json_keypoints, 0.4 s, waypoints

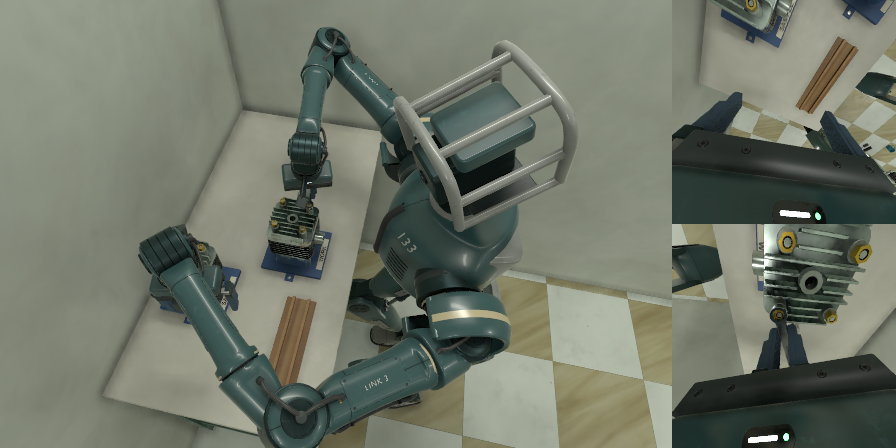R 313 -182 206, 2 -19 -98, 99 11 0, 12. L 510 132 277, 1 0 -100, -100 1 -1, 110. Base. Camera 271 432 1016, -3 -54 -84, -100 3 1
{"right": {"points": [310.4, -159.1, 324.0, 297.5, -184.0, 206.2, 329.3, -180.5, 206.3]}, "left": {"points": [509.7, 132.5, 397.0, 445.3, 133.0, 276.7, 575.3, 131.4, 277.3]}, "base": [0.0, 0.0, 0.000]}

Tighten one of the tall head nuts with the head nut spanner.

{"right": {"points": [310.3, -163.1, 323.0, 303.2, -186.8, 205.2, 323.1, -184.6, 205.2]}, "left": {"points": [509.2, 133.1, 397.1, 445.0, 132.8, 276.6, 575.0, 132.4, 277.5]}, "base": [0.0, 0.2, 0.000]}
